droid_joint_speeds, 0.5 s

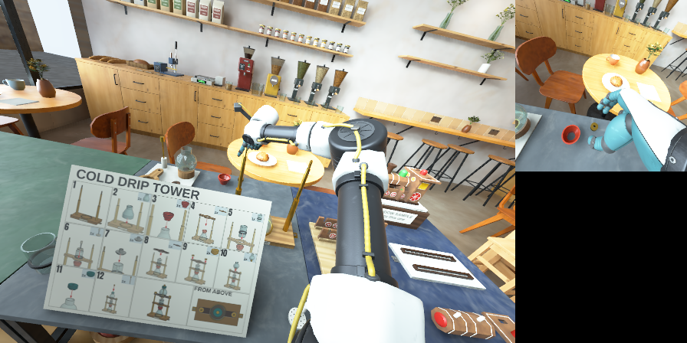R joints -10 118 78 86 -42 88, 557 -685 948, 35 12 -93, 31 -95 0, 54, tips 15 12 125, 23 82 126, 6 81 125, -10 40 66, -21 39 60. Torso joints 164. Base. Head -57 23. Camera 158 -84 1274, 40 -77 -50, -82 -54 19

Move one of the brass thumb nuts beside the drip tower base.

[-0.76, 0.07, -0.29, -0.27, 0.47, 0.97, 0.43, 0.000, 0.000, 0.000, 0.000, 0.000, 0.000, 0.000, 0.000, 0.000, 0.000, 0.000, 0.000, 0.000, 0.000, 0.000, 0.000, 0.000, 0.000, 0.000, 0.00, 0.00]
